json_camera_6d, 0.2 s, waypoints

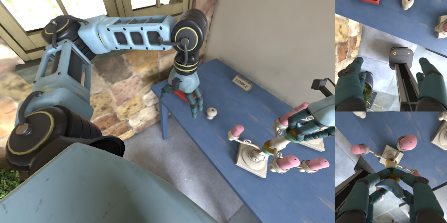R 386 59 379, 1 59 81, 100 2 -2, 5, tips 19 -9 130, 19 12 130, -19 9 129, -19 -8 129. L 45 -33 445, 0 59 81, 79 50 -36, 112, tips 19 66 131, 19 -66 131, -19 -66 131, -19 66 131. Base. Camera 1421, 0 -59 -81
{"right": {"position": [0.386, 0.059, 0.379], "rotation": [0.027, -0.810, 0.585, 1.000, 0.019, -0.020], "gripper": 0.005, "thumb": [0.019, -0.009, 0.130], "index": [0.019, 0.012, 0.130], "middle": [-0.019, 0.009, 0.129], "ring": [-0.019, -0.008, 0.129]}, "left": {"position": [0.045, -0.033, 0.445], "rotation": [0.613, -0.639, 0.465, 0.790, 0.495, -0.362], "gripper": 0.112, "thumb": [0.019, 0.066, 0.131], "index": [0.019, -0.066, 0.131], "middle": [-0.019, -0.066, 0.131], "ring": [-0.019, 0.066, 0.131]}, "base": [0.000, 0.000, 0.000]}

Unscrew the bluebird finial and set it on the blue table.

{"right": {"position": [0.386, 0.057, 0.377], "rotation": [-0.591, -0.654, 0.473, 0.807, -0.480, 0.344], "gripper": 0.000, "thumb": [0.019, 0.000, 0.125], "index": [0.019, -0.008, 0.121], "middle": [-0.019, -0.004, 0.123], "ring": [-0.019, 0.007, 0.122]}, "left": {"position": [0.046, -0.033, 0.446], "rotation": [0.613, -0.639, 0.464, 0.790, 0.495, -0.362], "gripper": 0.112, "thumb": [0.019, 0.066, 0.131], "index": [0.019, -0.066, 0.131], "middle": [-0.019, -0.066, 0.131], "ring": [-0.019, 0.066, 0.131]}, "base": [0.000, 0.000, 0.001]}
